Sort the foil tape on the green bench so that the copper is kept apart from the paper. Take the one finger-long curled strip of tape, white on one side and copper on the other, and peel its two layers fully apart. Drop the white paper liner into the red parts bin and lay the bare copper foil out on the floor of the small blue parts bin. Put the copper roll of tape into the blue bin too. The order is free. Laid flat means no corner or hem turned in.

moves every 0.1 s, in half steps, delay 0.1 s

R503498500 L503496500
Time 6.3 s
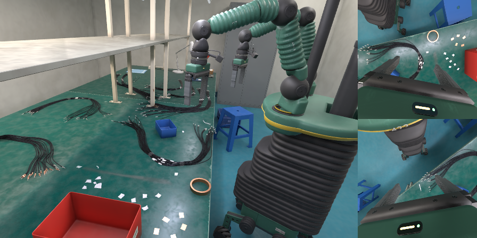C523 R590567552500600500440500420110e664470549 L520562456500600500440500420110e595474465

B504499501
B516498502
B531497505
B544495507
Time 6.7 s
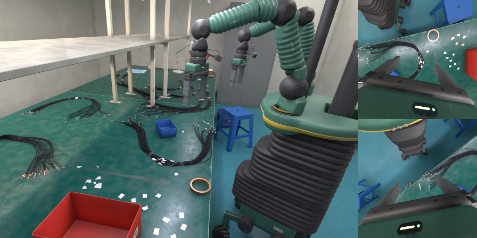C523 R586566555500600501441500420110e658470554 L516561458500600501441500420110e590474469

B552494508
B555494508
B552494508
B545495507
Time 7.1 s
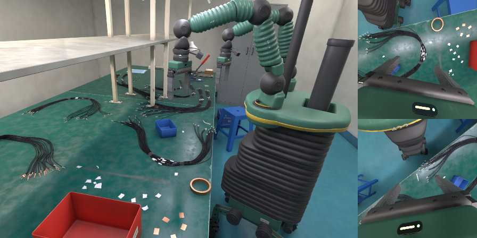C523 R566567571500600500443500418110e640470569 L498562473501600500443500418110e574474483

B534496505
B520498503
hold
hold
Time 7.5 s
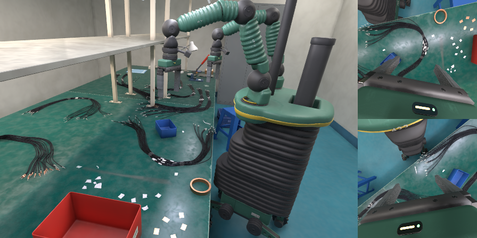C523 R558567576501600500443500418110e632470576 L491562478501600500443500418110e567474489

hold
hold
hold
R499520511498488510460 L517518538500514500460
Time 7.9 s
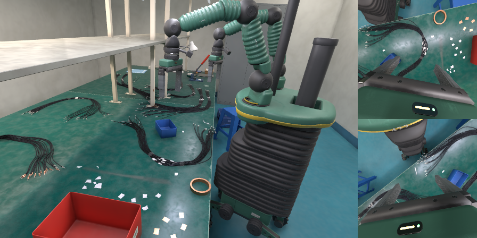C523 R559567575500600500443500418110e632470576 L492562476500600500443500418110e567474489

R500536513496476520460 L538538568500526500460
R503542516495470525460 L549544582498532501460
R502544517495470525460 L548544583500532503460
R500544516495472525465 L545548583501532502473
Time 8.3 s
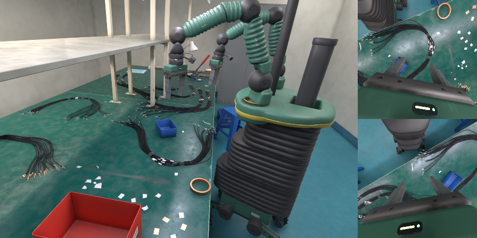C523 R558576578485599495462490408064e636469577 L500572492499600500427499431063e572471493

R499544514496472522500 L542548580500534500500
R499544514496470522500 L542548580500534500500
R499544514495470525500 L544546581500532500500
R500542513495470525500 L544546581500532500500
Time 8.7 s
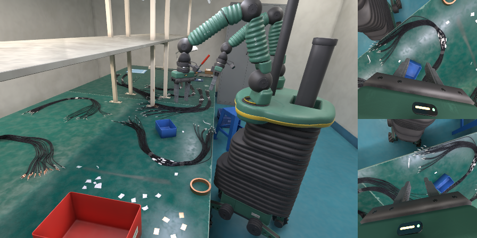C523 R557585581472595488482483403044e636469579 L508581507499600499414499449050e574471495

R502542514497470524500 L544546581501532502500
R502542514497470524500 L544548581501532502500
R502542514495470525500 L544548581501532502500
R502542514495470525500 L544546581500532500500
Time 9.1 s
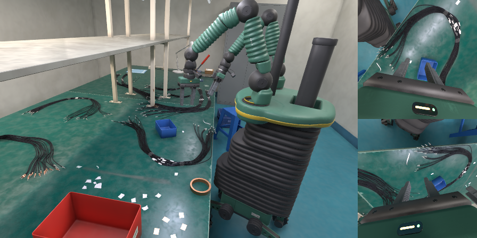C523 R557596584459588476509478403044e631473592 L518594526498600500404498474050e571472501

R500540516495470525500 L546546581500532500500
R500540516495470525500 L545546583501532502500
R502540514495470525500 L544548581501532502500
R503540513497472527500 L542548580503532500500
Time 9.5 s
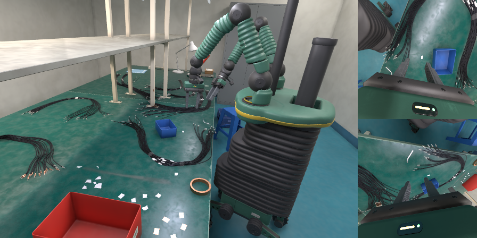C523 R557604587451580465530478407044e630480610 L526603542498600500400498494050e567475507

R502540511497472527500e498570584 L542546580503532500500
R502540511497470524500e491568566 L544546578501532502500
R504542510497470524500e489570557 L544548578500532500500
R505542512497470524500e490574553 L542548580500532500500
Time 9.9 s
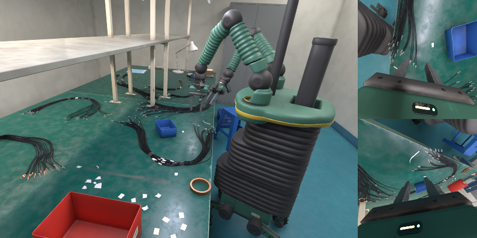C523 R557615590446568450556484418044e629499632 L536615561498600500402498521050e561483522

R505542512497470524500 L542546580501534502500
R505542512496472522500 L542546580501532502500
R505542512496472522500 L543548577501532502500
R505540512497472524500 L543548577501532502500
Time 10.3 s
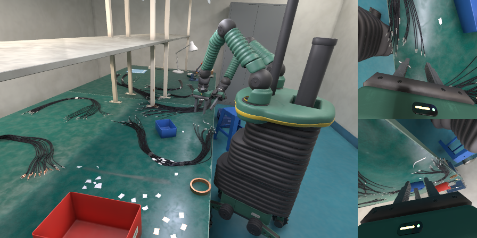C523 R558624593448556436574493433044e626515641 L545626579498600500410498544050e560493537

R505538509497474521500 L539544572503530500500
R505524503498482513500 L525526544503518500500
L509506513
hold
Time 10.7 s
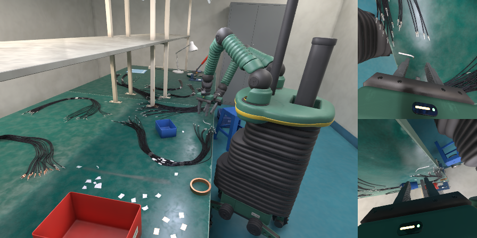C523 R559630594452550428583499444044e624525643 L550633589498600501418497557050e561500545

hold
L500496497500500500500
R500498500
hold
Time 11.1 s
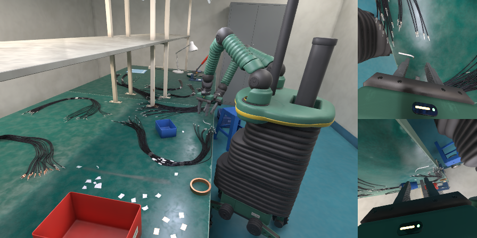C523 R559630594451550428583499444044e624524643 L550633589498600501418497557050e561500545

R500496497
hold
R500496497
hold
hold
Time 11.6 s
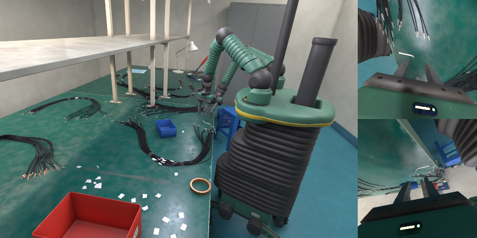C523 R559630594451550428583499444044e624524643 L550633589498600501418497556050e561500545

R485520468 L496522490
R469540440501502502500e499562514 L493546482502502499500
R466542437e507574518 L494552487
R473532457e504560510 L496540495
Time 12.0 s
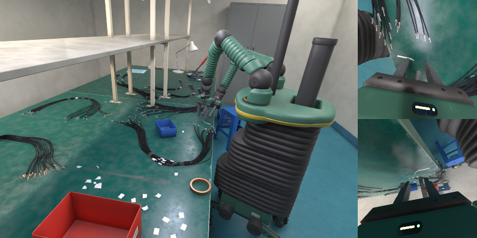C523 R555636586451550429582500443044e623531644 L549639587498600501418498557050e560503546

R488516476e501534504 L500520497
R496502490 L500504497
hold
hold
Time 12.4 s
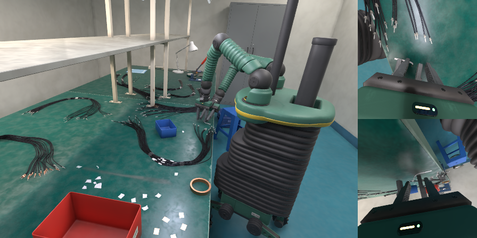C523 R552639582451550429582500443044e624539646 L549644587498600502418498557050e559507548

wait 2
L502496496
R500496497
hold
L500496497
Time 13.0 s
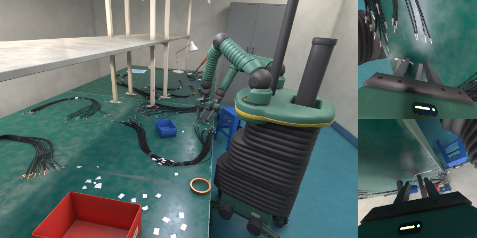C523 R552639582451550429582500443044e624538646 L549643587498600502418497557050e559507548

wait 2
L500498497
L500500497
L502504499
L502504499
L502504499
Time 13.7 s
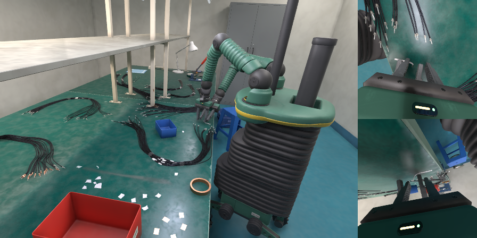C523 R552639582451550429582500443044e624538646 L549644587498600502418498557050e559507548

L500504497
L500504497
L502504499
L500498497
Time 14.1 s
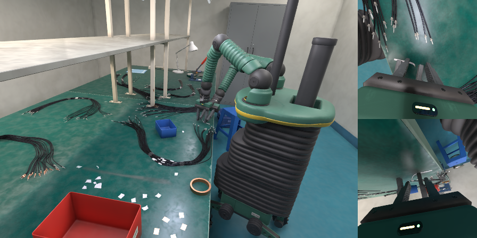C523 R552639582451550429582500443044e624538646 L549645587498600502418498557050e559508549

hold
hold
hold
hold
hold
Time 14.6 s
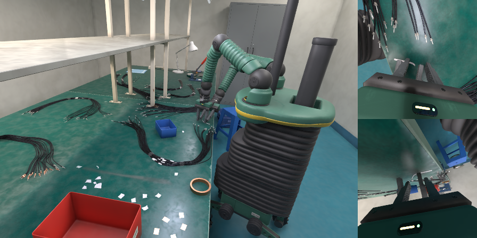C523 R552639582451550429582500443044e624538646 L549645587498600502418498557050e558508549

R512498490e512506505
R524496482e529512512
R526494481e533512514
R519494486e523512509
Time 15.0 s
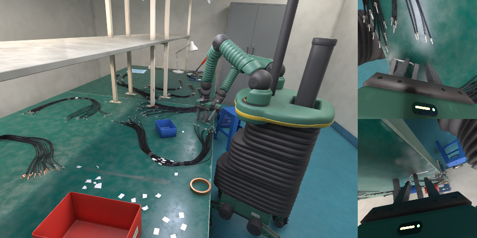C523 R556639580450550429582500443044e629540648 L549645587498600502418498557050e559508549

R516496488e515508505
R512496490e515506505 L499500498
hold
hold
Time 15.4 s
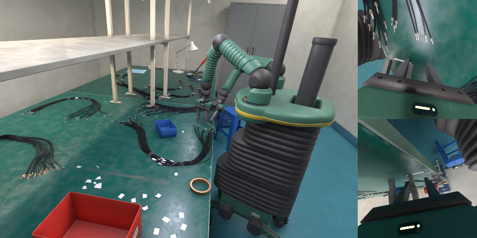C523 R558639578450550429582500443044e633542649 L549645587499600501418498557051e558508549

R503496495
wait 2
R503500495
R503506495e500514500
R503510495e505518503
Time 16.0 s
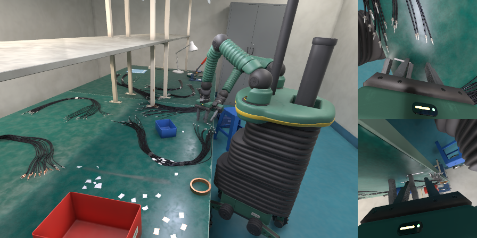C523 R558639578450550429582501443044e633543649 L549645587499600501418498557051e558508549

R503510495e503518500
R503510495e500512500
R503512495e500512500
Re500510500
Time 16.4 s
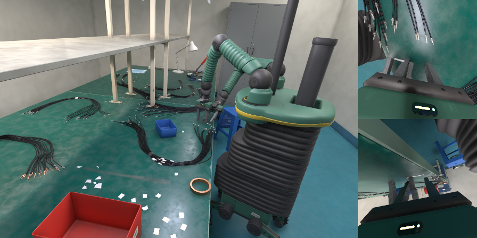C523 R558641578450550429582501443045e635546650 L549645587499600501418498557051e558508549

R505504496
hold
hold
R501498502500498497506
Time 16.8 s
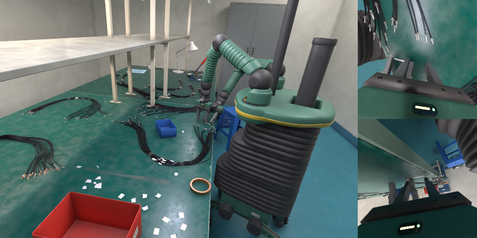C523 R558642578450550429582501443045e635547650 L549645587499600501418498557051e558508548

R499492508
R505482522
R515476529
R522472534
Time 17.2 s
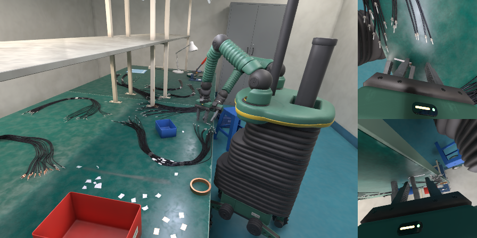C523 R559639583451550429582500443051e636542650 L549645587499600501418498557051e558508548

R522472531
R513480518
hold
hold
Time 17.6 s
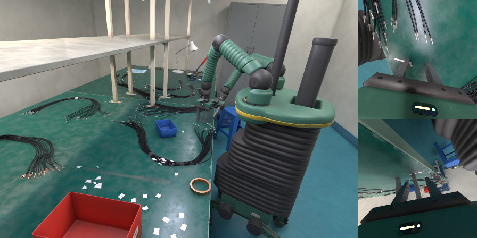C523 R562635587451550429582500443051e639537650 L549645587499600501418498557050e558508548

hold
L499500498501500502460
L499500498501500502460
L499500498501500502460
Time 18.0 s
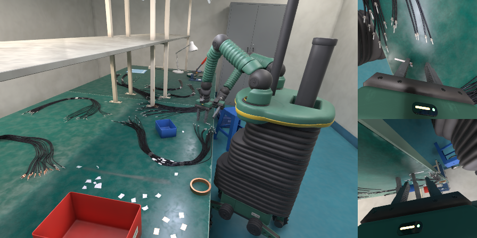C523 R562635587451550429582500443051e639537650 L549645587498600501418498557033e558508549

L499500498501500502467
hold
R502498499
hold
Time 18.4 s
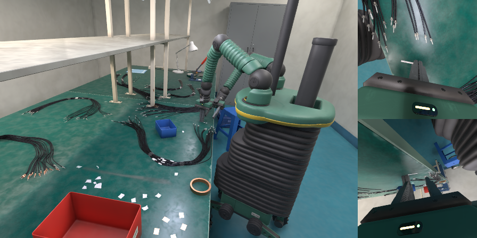C523 R562635587451550429582500443051e639537650 L549645587498600502418497557001e559508549

hold
hold
R505476506 L502458499502500499500
R510452515 L503420497505500496500
R510440512 L508410491513500491500
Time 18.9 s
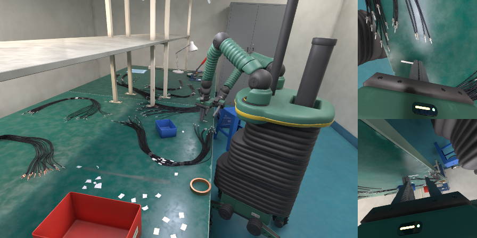C523 R563631589451550429582500443051e640533650 L549637587499600503418497557001e559502544

R507440505e508446491 L514422485523500483500
R495440497e504448489 L515438487527500479500
R487440490e500454487 L514448488527500476500
R484442485498500501500e498456486 L516452488527500476500
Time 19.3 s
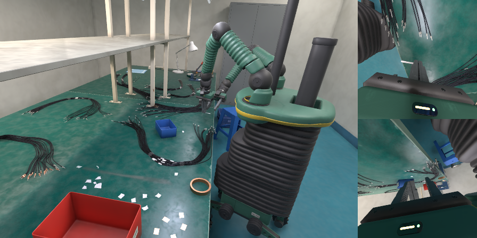C523 R563618589451551429582500443051e642521648 L552624585512597520418498557001e550494526

R483442483 L516452488529500478500
R484442482 L516452488529500478500
R484446485 L514452488527500479500
R491466489 L509468492518500487500
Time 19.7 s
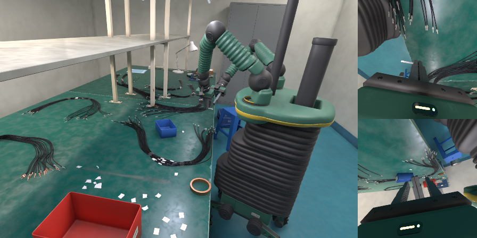C523 R559607586451550429582500443051e642512644 L555614582525589538417499556001e540495504

L503486497508500493500
hold
R501498502
hold
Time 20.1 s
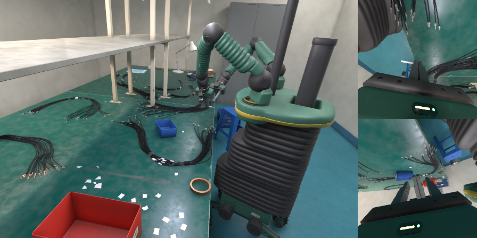C523 R558605586451550429582500443051e642511644 L555613582528587541417500556001e538497501

hold
R490508482
R481520469
R478524466 L502498499
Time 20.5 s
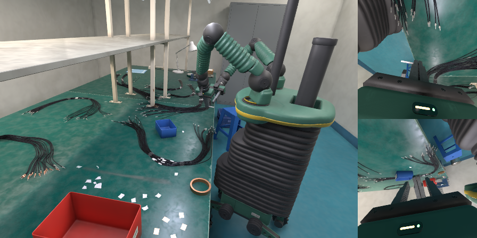C523 R557607584451550429582500443051e641512644 L556613582528587541417500556001e538497500

R482526473
R494526490
R507526505
R513526512
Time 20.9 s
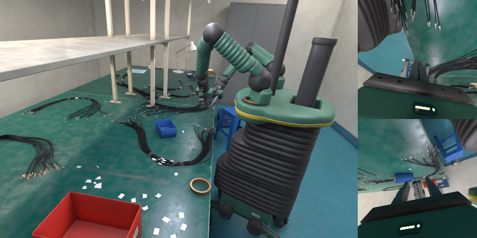C523 R554614580451550429582500443051e637521646 L556613582528587541417500556001e538497500

R510524512
R507514508
R504504502
hold
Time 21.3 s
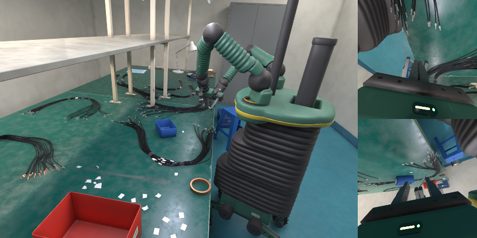C523 R556618582451550429582500443051e637524648 L556613582528587541417500556001e538497500

hold
R500498497500500500460
R500498497500500500460
R502496499500500500460
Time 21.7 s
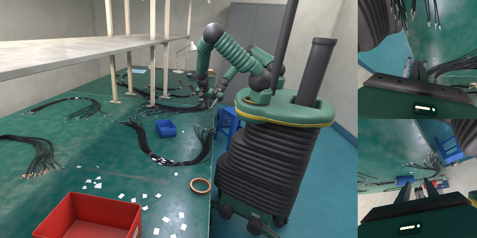C523 R556618582451550429582500443028e637524648 L556613582528587541417500556001e538497500

R502496499500500500472
hold
hold
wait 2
L502498499500500500510
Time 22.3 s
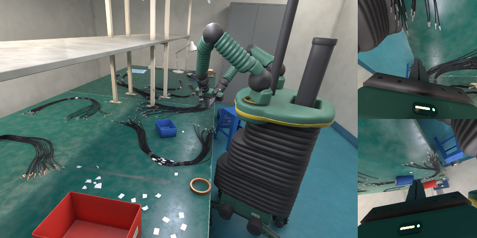C523 R556618582451550429582500443001e637524648 L556613582528587541417500556001e538497501

L502496499500500500507
hold
hold
L499494496
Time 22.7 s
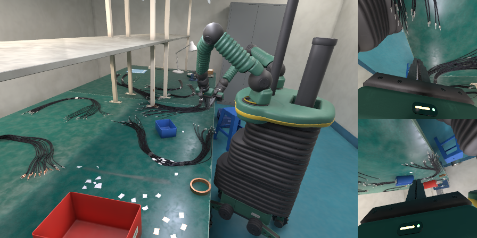C523 R556618582451550429582500443001e637524648 L556613582528587541417500556007e538497501

L498486491
L496480490
L496478490
L495484491
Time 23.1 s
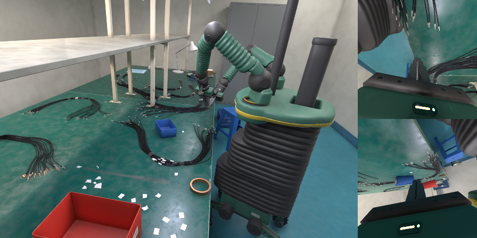C523 R556618582451550429582500443001e637524648 L555610581528587541417500556007e540495498

hold
L499496498
hold
L502496499500500500493
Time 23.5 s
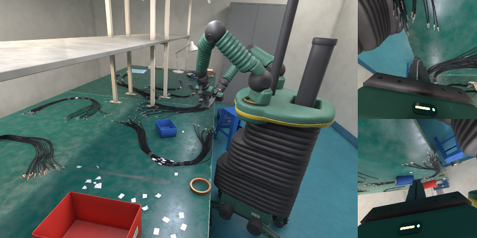C523 R556618582451550429582500443001e637524648 L554609580528587541417500556007e540494497

hold
hold
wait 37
L500496497
L500494497
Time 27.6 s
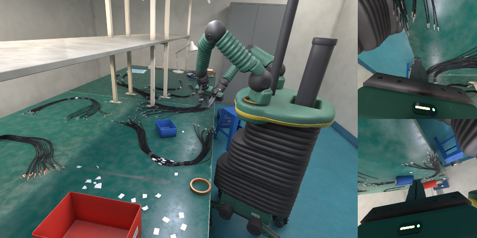C523 R556618582451550429582500443001e637524648 L554609580528587541417500556000e540494497

hold
hold
hold
R502498499502500499510
R502498499502500499507
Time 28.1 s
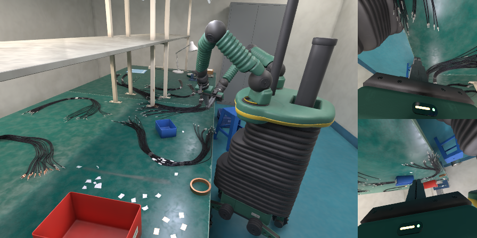C523 R556618582451550429582500443007e637523647 L554609580528587541417500556000e540494497

hold
hold
hold
hold
